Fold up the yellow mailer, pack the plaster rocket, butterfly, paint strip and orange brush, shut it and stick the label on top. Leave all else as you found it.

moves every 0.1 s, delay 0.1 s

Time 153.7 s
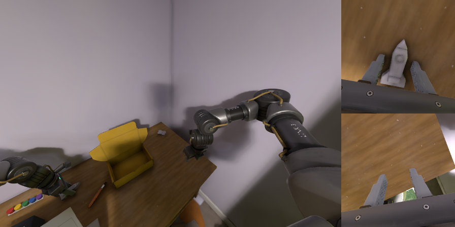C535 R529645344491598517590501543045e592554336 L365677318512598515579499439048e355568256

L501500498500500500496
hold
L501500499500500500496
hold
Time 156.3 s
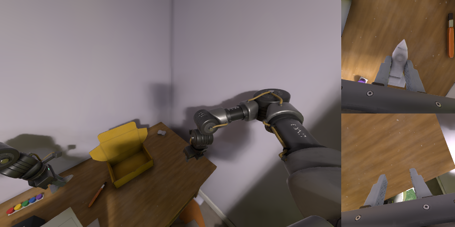C535 R529645344491598517590501543045e592554336 L365655318512598515579499439026e351556250

L523494497500487501500e505498511
Re496503501 L545488495500473501500e506497513
L559487496500466501500e510497521
L559491499500466500500
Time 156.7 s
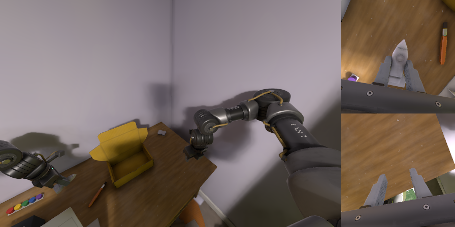C535 R530644344491598517590500543045e593553336 L373653317508598517589500454026e352555251

L559496502500467499500
L558500505500467499500
L556500512500469500500
L554501519500473500500e545503557
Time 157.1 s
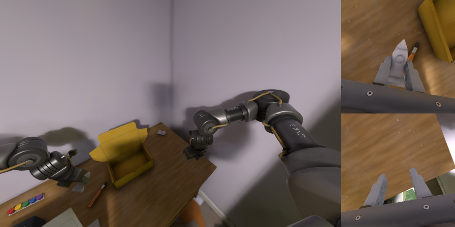C535 R529646344491598517590501543045e592554336 L396652318500598519600500499026e358556262

L552500527500478500500
L549499534500481500500
L545499536500484500500
L544500536500484500500
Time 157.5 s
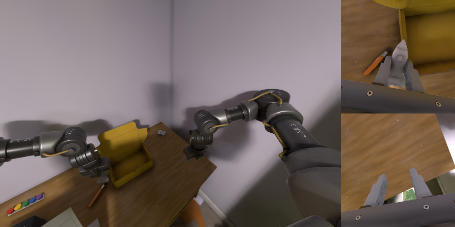C535 R529645344491598517590501543045e592554336 L417651328494598518595500531026e376556283

L544501535501484500500
L544503533501484500500
L537513528501487500500
L527525520500491500500
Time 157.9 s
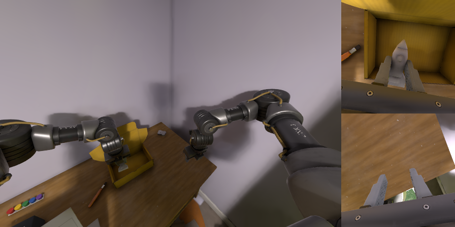C535 R529645344491598517590500543045e592554336 L435652344491598516586500551026e397559297

L513536509
L503540502e519527504
L498539498501500500500
L498533497
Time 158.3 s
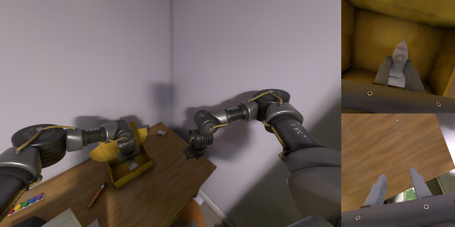C535 R529645344491598517590501543045e592554336 L442664349489598515581500558026e408568301

L499525497
L500518498
hold
L500503497500500500510
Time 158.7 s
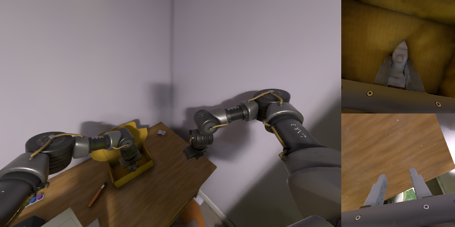C535 R529645344491598517590501543045e592554336 L442675350489598515581500558026e411575301

L500500497500500500509
hold
hold
hold
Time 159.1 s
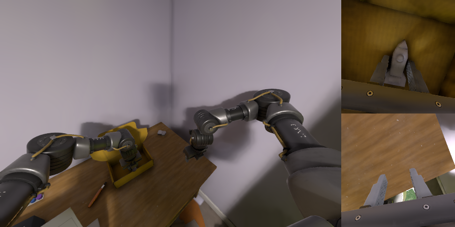C535 R529645344491598517590501543045e592554336 L442676349489598515581500558035e411576301

hold
hold
hold
L499500497
hold
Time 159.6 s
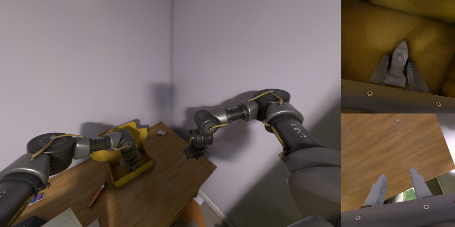C535 R529645344491598517590501543045e592554336 L442676349489598515581500558035e411576301

hold
hold
L500483498
L500466497500499500506
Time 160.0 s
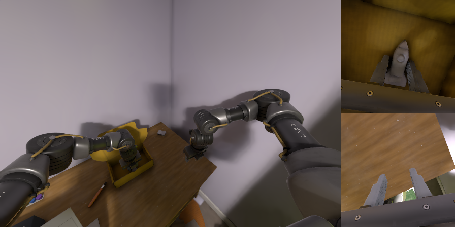C535 R529645344491598517590501543045e592554336 L441675349489598515581500558035e410576300

L498453495501498499500
L495454489501497498512
L483458481502493498500
L471467474503488497503
